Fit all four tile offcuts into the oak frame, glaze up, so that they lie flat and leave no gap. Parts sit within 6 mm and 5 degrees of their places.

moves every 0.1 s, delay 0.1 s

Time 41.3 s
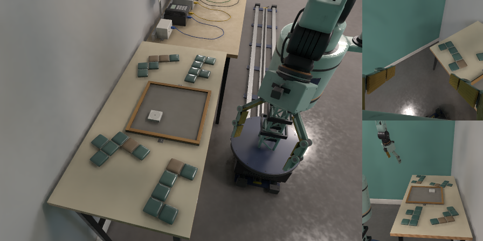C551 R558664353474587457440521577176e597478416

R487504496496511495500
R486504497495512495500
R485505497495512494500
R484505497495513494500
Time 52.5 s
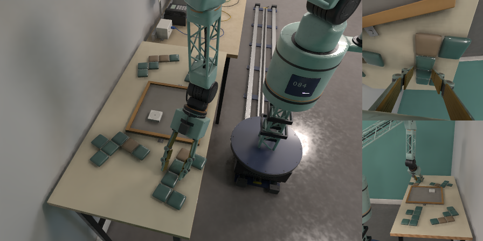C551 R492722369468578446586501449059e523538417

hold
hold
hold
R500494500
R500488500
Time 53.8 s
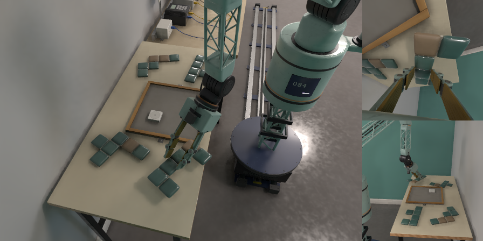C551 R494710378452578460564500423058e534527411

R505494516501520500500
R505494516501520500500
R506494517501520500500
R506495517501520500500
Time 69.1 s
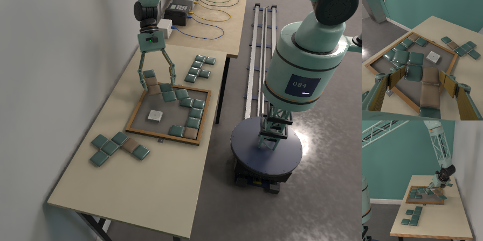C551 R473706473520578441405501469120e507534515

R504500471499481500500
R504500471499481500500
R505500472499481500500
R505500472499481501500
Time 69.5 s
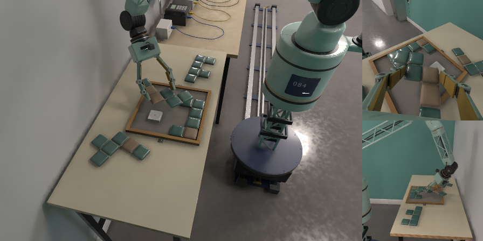C551 R475707462537577448418501443120e503538501

R504501471500481500500
R504501471500481500500
R504501471500481500500
R505502472499481500500
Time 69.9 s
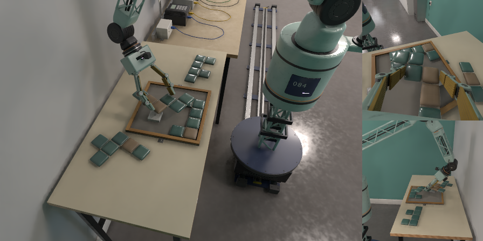C551 R477707450550577461438501422120e500543485

R505504472500481500500
R504505472500481500500
R504505473500482500500
R504506476499484500500
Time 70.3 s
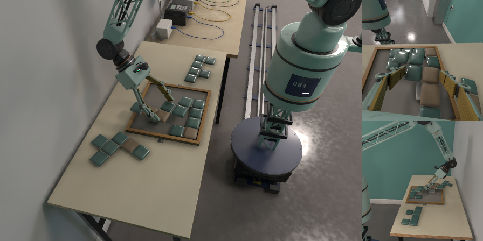C551 R479710438559577477462501407120e499550468

R503507482499488500500
R502507487500492501500
R501506492500496501500
R501504496499498500500
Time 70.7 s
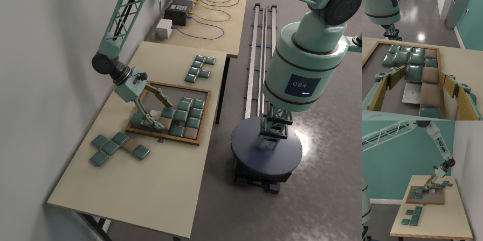C551 R480713432562577485476501403120e498554460

R500502499499499500500
hold
hold
hold
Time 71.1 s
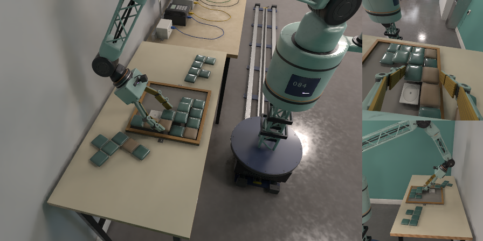C551 R480714432562577485477500403120e498555459

hold
R500500500
R499502500
R499504500501501500500
R499504500
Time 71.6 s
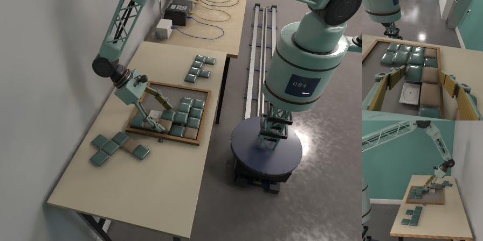C551 R480715432562577485476500403120e498556459

R500504500
R499504500
R500504500
R500504500
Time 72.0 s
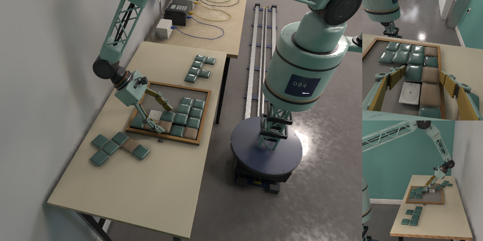C551 R480717431562577485476501403120e497558459

R500504500
R499503500
R499503500
hold
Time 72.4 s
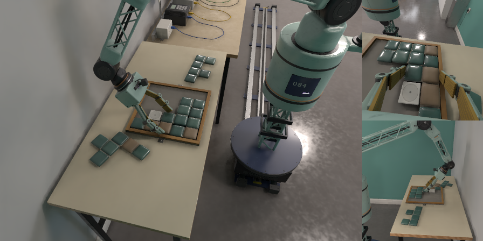C551 R480719431562577485476500403120e497559459

hold
R500501500501500500520
hold
hold
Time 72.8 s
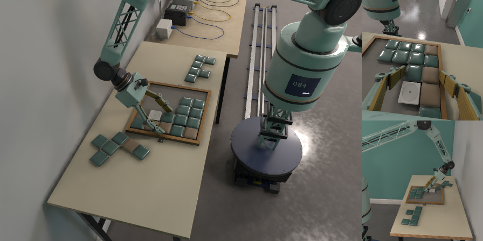C551 R480719432561578485476500403131e497559459

hold
R500500500500500500500
hold
hold
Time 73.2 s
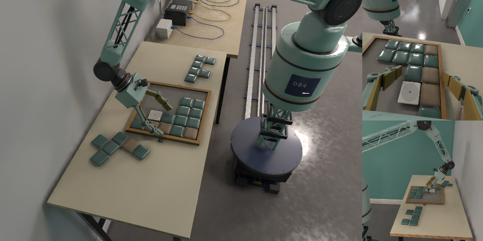C551 R480719431561577485476500403141e497559459

hold
R500489500
R501477501500501500500
R503467503500506500500
R506466506500512500494
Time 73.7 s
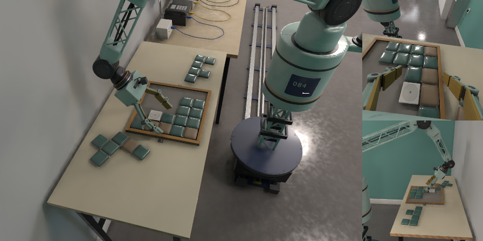C551 R480713432561578484474500403141e499552461

R508470508500517499500
R510477509499519499485
R509485509499520499500
R510488509499520499483
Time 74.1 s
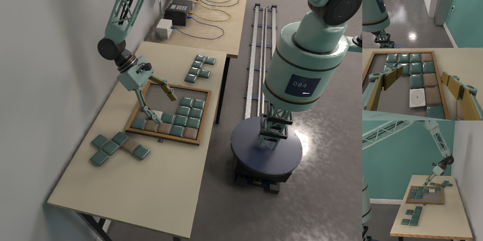C551 R483702435555578470452500412126e504538471

R510490509500520499500
R509493510500520499485
R509494509499520499500
R509495509499520499487
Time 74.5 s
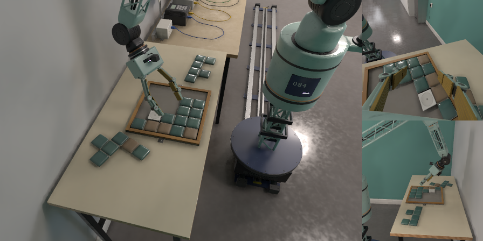C551 R487699438544578455429500430102e508529482

R510496509500520500500
R509497509500520500493
R509497509500519500500
R509498509500519500500
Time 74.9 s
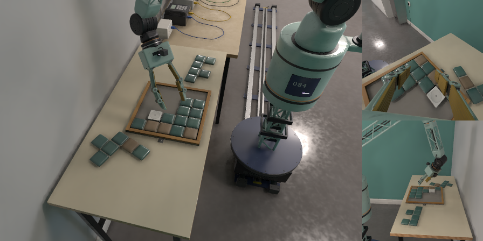C551 R491697442529577444411500454086e512522491

R509499508500519500500
R510501508499520500500
R509503507499520499500
R509503508500519500500
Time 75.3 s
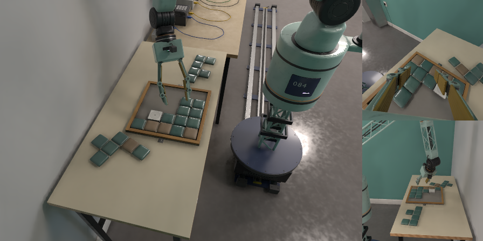C551 R495697445512577437402500481086e515518498

R509504507500519500500
R509505507500519500500
R508508506500519500500
R507509505500518500500
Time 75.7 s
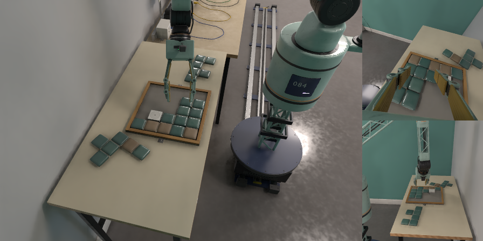C551 R499699448494576436400500509086e516517502

R506512503501516499500
R504514501501513499500
R503515498500509500500
R501514497500505500500
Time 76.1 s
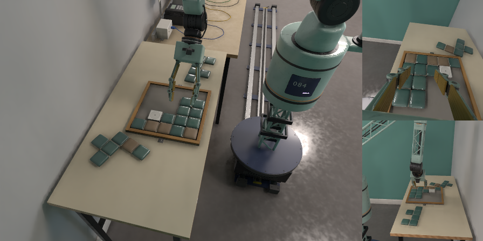C551 R501704449481577439405501530086e512523501

R500508498
R500503499
hold
hold
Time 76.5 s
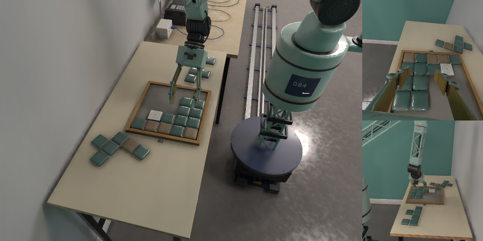C551 R501707449479577439406500533086e510525501

hold
B495500500
B487500500
B477500500
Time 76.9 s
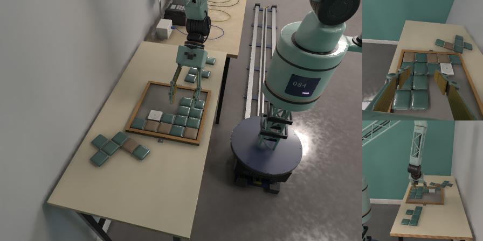C551 R502708450479577439406501533086e511525502

B468500500
B460500500
B452500500
B445500500
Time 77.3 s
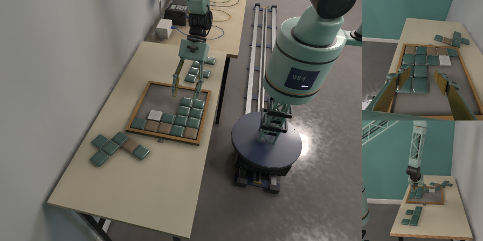C551 R505707466479577439406500533086e515525518

B439500500
B435500499
B433500499
B432500500
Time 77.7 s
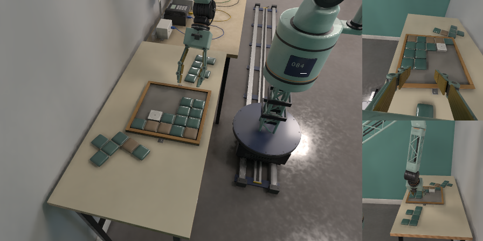C551 R511707492479577439406501533086e521525544

B432500500
B433500500
B436500499
B440500500
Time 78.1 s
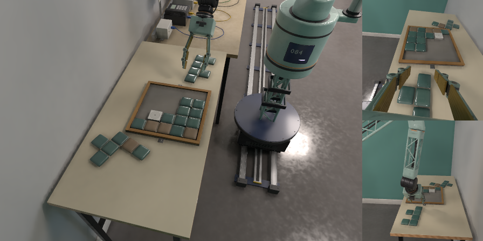C551 R518707519479577439406501533086e527525571

B445500500
B451500500
B459500500
B467500500
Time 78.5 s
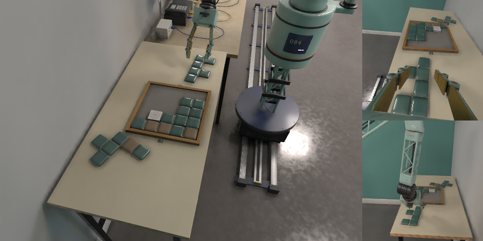C551 R523707539479576439406501533086e532525591

B477500500
B486500500
hold
hold
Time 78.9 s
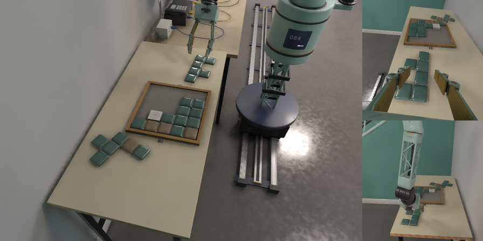C551 R524707546479576439406501533086e534525598

hold
hold
hold
R498506493
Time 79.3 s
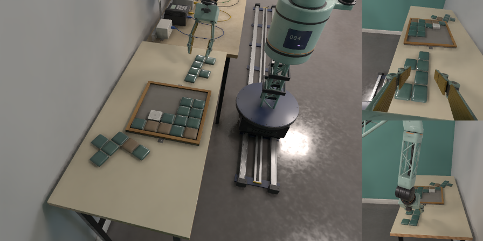C551 R524707545479577439406501533086e534525597

R496513487
R495522485
R496525489500500501500
R498523494
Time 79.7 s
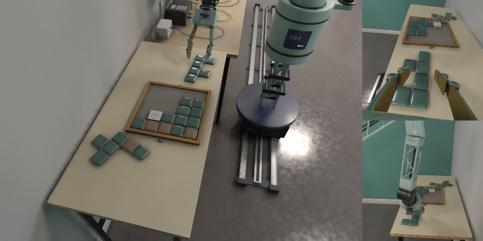C551 R523715540479577439406501533086e529533592

R499518497
R500511499
R500508500
hold
